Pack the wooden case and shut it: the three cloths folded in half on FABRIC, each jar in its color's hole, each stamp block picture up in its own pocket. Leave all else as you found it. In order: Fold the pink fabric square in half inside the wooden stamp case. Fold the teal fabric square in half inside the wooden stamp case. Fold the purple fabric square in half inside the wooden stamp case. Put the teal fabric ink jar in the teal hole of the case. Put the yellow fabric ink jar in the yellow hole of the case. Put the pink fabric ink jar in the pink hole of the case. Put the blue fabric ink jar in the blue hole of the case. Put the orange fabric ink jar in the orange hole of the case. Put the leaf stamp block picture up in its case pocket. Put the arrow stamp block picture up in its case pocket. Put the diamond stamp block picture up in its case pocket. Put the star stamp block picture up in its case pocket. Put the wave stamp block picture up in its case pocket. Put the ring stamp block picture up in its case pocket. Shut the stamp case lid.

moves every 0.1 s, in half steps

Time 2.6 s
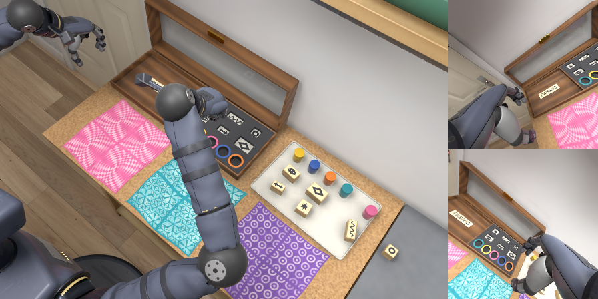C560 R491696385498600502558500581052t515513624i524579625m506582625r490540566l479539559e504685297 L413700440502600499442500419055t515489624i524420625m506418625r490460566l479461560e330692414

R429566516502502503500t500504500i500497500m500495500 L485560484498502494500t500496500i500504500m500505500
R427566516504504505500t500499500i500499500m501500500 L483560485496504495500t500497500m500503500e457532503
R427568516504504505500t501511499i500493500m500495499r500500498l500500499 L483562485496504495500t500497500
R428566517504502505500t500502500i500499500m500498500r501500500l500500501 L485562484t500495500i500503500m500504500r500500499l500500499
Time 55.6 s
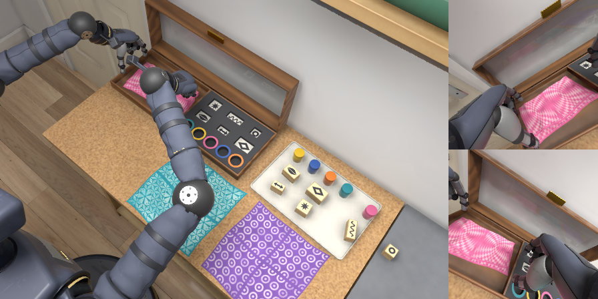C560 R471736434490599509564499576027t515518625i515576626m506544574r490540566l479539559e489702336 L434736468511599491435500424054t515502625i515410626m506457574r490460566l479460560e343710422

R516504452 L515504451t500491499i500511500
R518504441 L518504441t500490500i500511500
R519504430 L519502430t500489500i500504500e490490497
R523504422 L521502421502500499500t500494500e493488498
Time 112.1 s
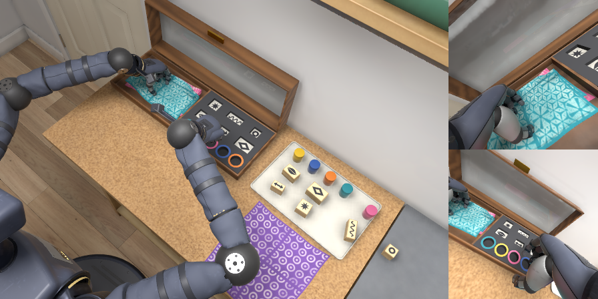C560 R490738398489599509564500577027t515517625i515576625m506544574r490541566l479539560e512707302 L452762464505600495436499423028t515482624i515421625m507457575r490459566l478461559e357721422

L491502492i500502500
L495502494i500503500
Lt500496500i500505500m500500499
Lt500490499i501510499m500500497r500500498l501499498
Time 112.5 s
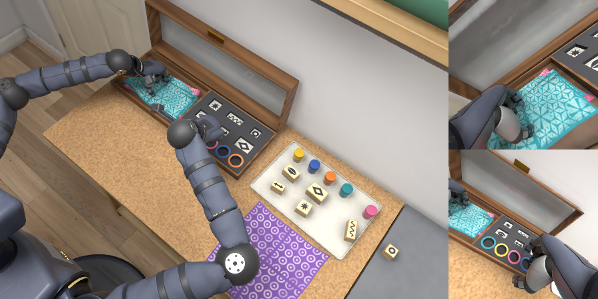C560 R490738398489599509564500577027t515517625i515576625m506544574r490541566l479539560e512707302 L451762463505600495436499423026t515481624i515423626m507457574r490459566l478461559e356721423

Lt501487498i502512498r500500497
Lt501491499i501509499m500500497l501499497
Li500504500m500500497r500500497
Lt499500500i499500500m500500497r500500497l500500498
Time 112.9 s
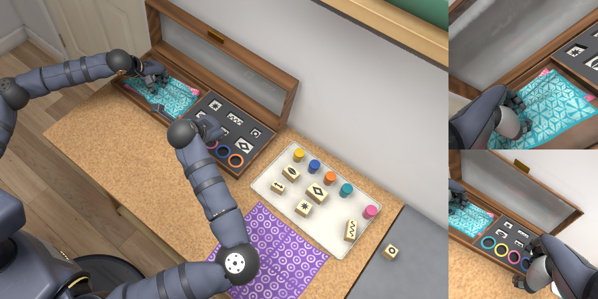C560 R490738398489599509564500577027t515517625i515576625m506544574r490541566l479539560e512707302 L451762463505600495436499423011t516470623i516433625m507457570r490459562l479460556e356721423

Lm500500497l500500498
Lm500499498r500499498
L498496501t500501501i500499501m500499500r500499500l500500501
L498488501m500500502r500500501
L498476501t500501501m500500503r500500502
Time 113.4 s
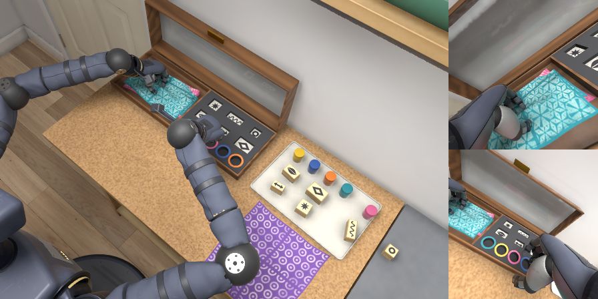C560 R490739398489599509564500577027t515517625i515576625m506544574r490541566l479539560e512707302 L451762463505600495436499423013t515471624i515432625m507456568r490459561l479460555e356720422

L500468503t500508500i500496500m499500506r500501505l500501504
L505472514t500511500i500493500l501501503
L511482527502500499500m500500502r500501503
L515492533m500500501r500500501l500500501
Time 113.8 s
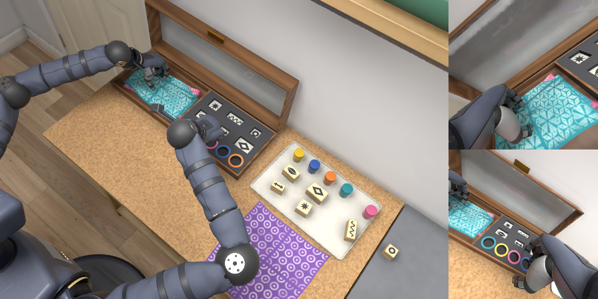C560 R490738398489599509564500577027t515517625i515576625m506544574r490541566l479539560e512707302 L452756466505600495436499423025t515481624i516425625m506456574r490460566l479461559e359718422

L515500536l500500501
L515502529
L510502523
L504500512
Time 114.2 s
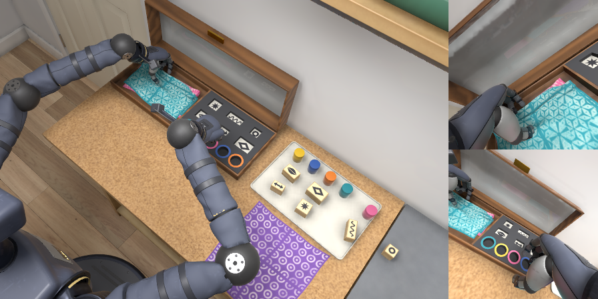C560 R490739398489599509564500577027t515517625i515576625m506544574r490541566l479539560e512707302 L455756472505600495436499423028t515483624i515424625m506456574r490460566l479461560e365719420

L501500504
hold
hold
Lt500495500i500505500
Lt500488500i500511500
